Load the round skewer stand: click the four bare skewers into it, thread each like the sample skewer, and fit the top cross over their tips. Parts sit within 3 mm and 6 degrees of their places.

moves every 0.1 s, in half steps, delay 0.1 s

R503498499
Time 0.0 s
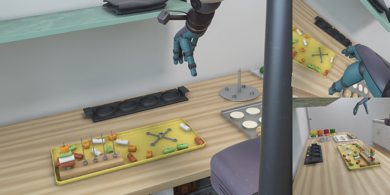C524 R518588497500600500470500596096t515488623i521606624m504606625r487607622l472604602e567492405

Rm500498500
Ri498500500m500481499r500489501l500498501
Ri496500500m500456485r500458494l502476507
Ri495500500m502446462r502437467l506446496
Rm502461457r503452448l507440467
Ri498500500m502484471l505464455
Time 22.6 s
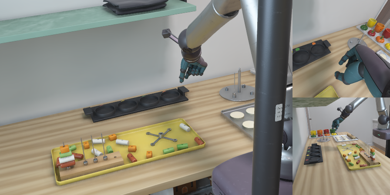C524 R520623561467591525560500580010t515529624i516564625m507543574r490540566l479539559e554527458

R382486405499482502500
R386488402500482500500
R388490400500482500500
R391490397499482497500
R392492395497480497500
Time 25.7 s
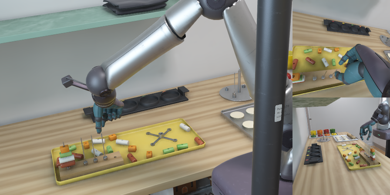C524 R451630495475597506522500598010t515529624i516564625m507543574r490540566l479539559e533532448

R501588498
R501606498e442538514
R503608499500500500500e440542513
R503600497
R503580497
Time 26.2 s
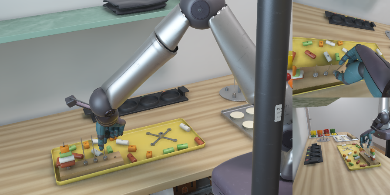C524 R451647495475597505522501597010t515529624i516564625m507543574r490540566l479539559e525537450

R503558497
R504534499
hold
R503504499
Rt500505500i500495500
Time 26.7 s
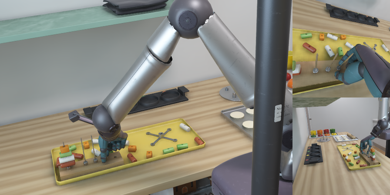C524 R451657495475597505522500598010t515529624i516564625m507543574r490540566l479539559e519542450

hold
Rt500505500i500495500
Rt500505500i501495500
Rt500505500i500499500
Rt500503499i500497499
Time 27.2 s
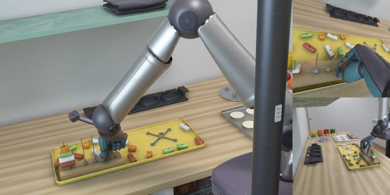C524 R451657495475597505522501598003t515533625i516559626m507543574r490540566l479539559e519542450

Rt500507497i501492497m500500498r500500498l500500499
Rt500508497i501491497m500500497r500500497l501500497
Rt500507498i501493498m500500497
Rt501505499i501495499m500500497r500500497l501500497
Rm500500497l500501498
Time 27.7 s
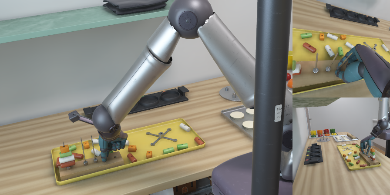C524 R451657495475597505522501597002t515534624i516559625m507543571r491540563l479539556e519542450

Rr499501498
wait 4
R500500500
hold
hold
hold
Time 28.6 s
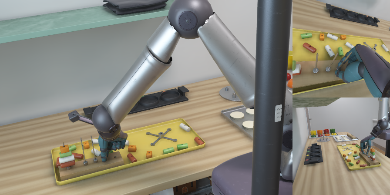C524 R451657495475597505522500598002t515534624i516559626m507544569r490541561l479540555e519542451

R503482499i501494498
R504462501t501507498i501493498m500500499r500501499
R513434513500498500500t501506498i501494498m500501498l500500499
R528414529t501505499i500495499m500500499
R553414556501496498500
R573424582499494497500l500500501
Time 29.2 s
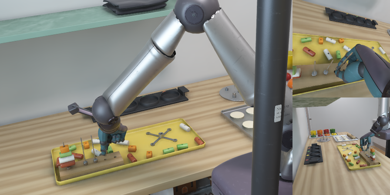C524 R452649496475597505522501598002t515534624i516559626m507544567r490541560l478540554e524539451

R590440601499492497500i501495498
R599452612499490497500
R605460614501490496500
R607466615501490496500
R607468615501490496500
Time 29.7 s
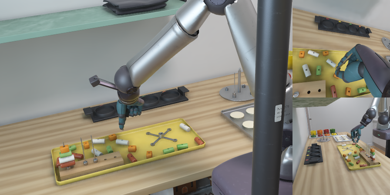C524 R468638514476597503517501599002t515534625i516558626m507544567r490542560l478540555e539531454

R609472613501490498500
R609472613501490498500
R612474612501490498500
R612476612500490500500
R614478613500490500500
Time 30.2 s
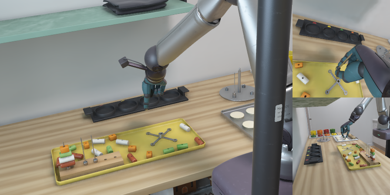C524 R488632536478598502510501600002t515534625i516558626m507544567r490542560l478540555e550528458

R615480613502490501500e567504552
R616482612502488501500
R617484610502488501500
R619484610501488503500
R619484610501488503500
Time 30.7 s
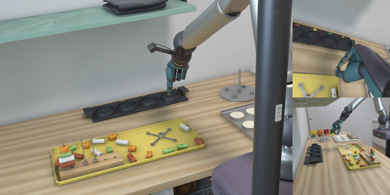C524 R510629558478598500503501600002t515534625i516558626m507544567r490542560l478540555e562529468

R619486608501488503500
R619486608501490503500
R619486608501490503500
R619486610501490503500
R619486610501488503500
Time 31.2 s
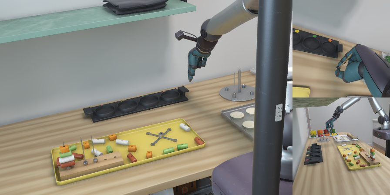C524 R532627579477597498495501600002t515534625i516558626m507544567r490542560l478540555e581535481

R619486610501488503500
R617488610501488503500e589588568
R615488609501490503500
R614492611501490503500
R612500610499490502500
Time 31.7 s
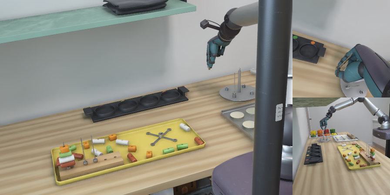C524 R552624598476597497488500599002t515534625i516558626m507544567r490542560l478540555e598550494

R604514603499490502500
R581532578
R555544550
R528538524502498501500t501506498l501500500
hold
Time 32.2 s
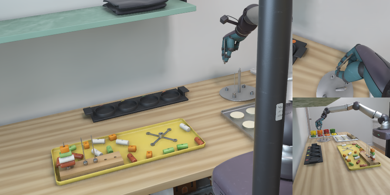C524 R572628619475597494482501598002t515534625i516558626m507544567r490542560l478540555e603570507

hold
Rt500505499
hold
hold
hold
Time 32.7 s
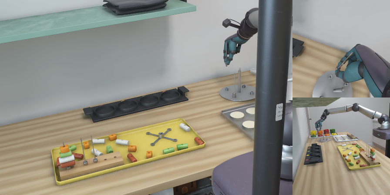C524 R574631620475597495481500598002t515534625i516559626m507544567r490542560l479540555e604573508

hold
R497498497
hold
hold
R499496497
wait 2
R503516497
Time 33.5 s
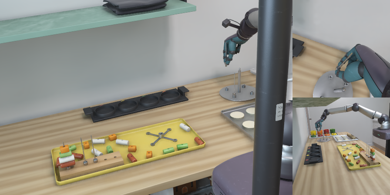C524 R574631620475597495481500598002t515534625i516559626m507544567r490542560l479540555e603573508

R506538496501500503500
R506566496
R504582495
R501592496
R501592496
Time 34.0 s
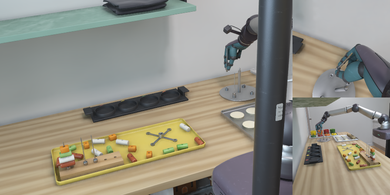C524 R575639620474596495481500598002t515534625i516559626m507544567r490542560l479540555e605575509

R499580496
R499560497
R499536497
hold
hold
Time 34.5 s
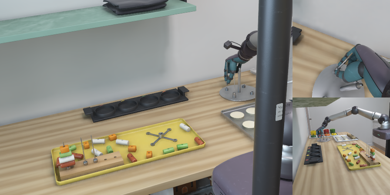C524 R575653620474596495481500598002t515534625i516559626m507544567r490542560l479540555e607582510

hold
hold
R501504498
R501512498
R501518498
R501520498t500504499i500496499
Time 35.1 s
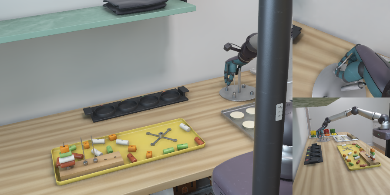C524 R575655620474596495481500598002t515534625i516559626m507544567r490542560l479540555e607582511

R501514498t500501500i500499500
Rt500499500i500501500
Rt500497500i500503500
R499500497
hold
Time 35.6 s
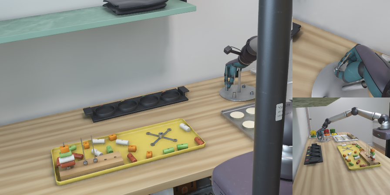C524 R575658620474596495481500598004t515532625i516560626m507544567r490542560l479540555e607584511

Rm500500502r500500502l500500502
Rr500499504l500499503
R499496497m500500502r500499505l500499504
R498488499t500501500m499500502r500499503
R498480499498500499500t500506500i501494500m499500505r500500502
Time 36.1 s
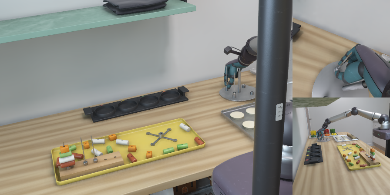C524 R575658620474596495481500598007t515531625i516562626m507544569r490541564l478539558e607584511

R498480499r500500501
Rt500506500i501493500
Rt500506500i500493500
R499496497t500505499i500494499
Ri500496499
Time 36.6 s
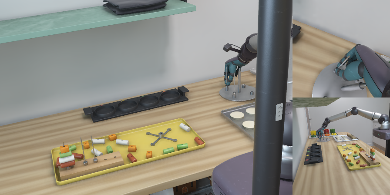C524 R575655620474596494481501598000t515538625i517555626m506543574r490540566l478539559e606583511

Rt500506498i501494498m500500499r500500499
Rt501509497i501493498m500500497r500500497l501500497
hold
Rm500500497r500500497
Rt501506498i501496498m500500497r500500497l501501498
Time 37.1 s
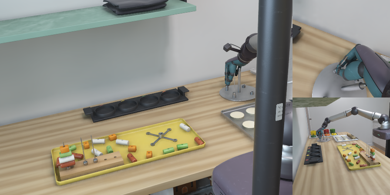C524 R575655620474596494481501598000t515539624i517552626m506544572r490540563l479539557e606583511

Rt501505499i501497499m500500497l500501498
Rr500501498
Ri500497499
Rr500501500
hold
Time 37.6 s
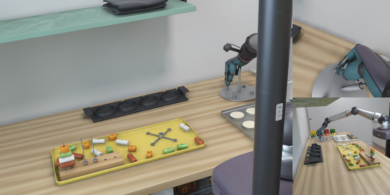C524 R575655620474596494481501598000t515539625i517552626m506544568r490541560l479540554e606583511

R497502497
R497508497503500499500
R497512497
R498514495
R498518495500498500500
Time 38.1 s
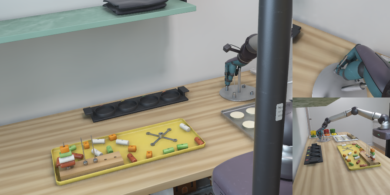C524 R574656620474597495481500598000t515539625i517551626m506544568r490541560l479540554e606583511

R498520495t502506498
R497524497i500496499m500500499r500500499
R497528497t502507497i501496498l500500499e503520503
R498532495t502508497i501495498m500501498r500501498l500501499e505520504
R496536494t500507498i501493498l500501499e505520504
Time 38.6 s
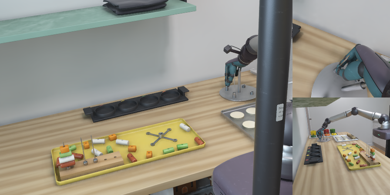C524 R575657620474596496481499598000t515539624i517552626m506544567r490541560l478540554e607584511

R496538494m500501498l500501499
R500500500500500500500r499500499
hold
hold
hold
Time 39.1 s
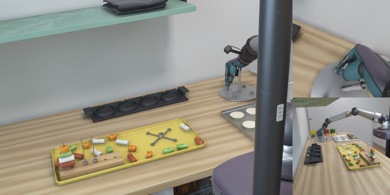C524 R575657620474596496481499598000t515538624i517551625m506545565r490542558l478541553e607585511

Ri501495498l501500499
hold
Rt501506498i501496498
R499498497t500502500i500499500l500500501
R499494497t500498500i500501500
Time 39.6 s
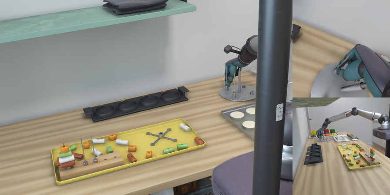C524 R575657620474596496481499598000t515538624i517551625m506545565r489542558l479541552e607584511

R499488497t500496500i500503500
R499480497t500494500i499506500
R499464497t500488500i497519500m500499504r500500503l500500502
R501444498t500493500i497522499m500500506r500500504l501497503
R501410498t500498500i499509498m500501504r500500504l501498503
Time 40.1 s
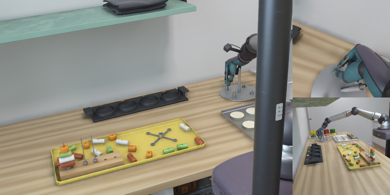C524 R574654621474596496481499598005t515531625i516557627m506544566r489542559l478541553e607583511

R499380497i500500499m500500502l500500503
R491362490500496500500i501496500m500500502r500500502l500501503
R480366478500488500500i500497500r500500502l501499502
R454390455500474500500m500500502l501499502
R429420429500462500500m500500502r500499501
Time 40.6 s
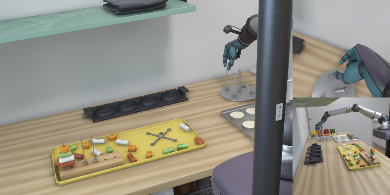C524 R574634620474596496479498598012t515529625i515566625m506545571r490542564l478540558e605574508

R408448409500454500500r500499501
R396466397498450499500m500500501
R388478390498452499500m500499501r500499501e513460468
R386486387498456499500
R385488385500462500500
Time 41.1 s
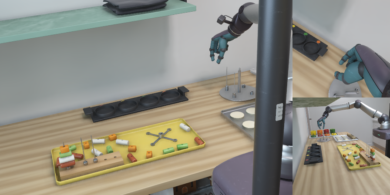C524 R557623604477597489453499588011t515528625i515565625m506544574r490541565l479539560e606564501

R385492385500466500500
R385492385500470500500
R385494387500474500500
R385494385500480500500
R387496385500484500500
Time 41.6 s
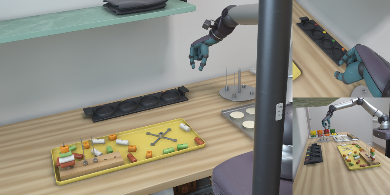C524 R535621582480597484434499575011t515529625i515565625m506543574r490540566l479539560e606555495

R387496385e470456471
R387496385498492499500e462456470
R387496385
R387496385500500500500
R388498383499506502500
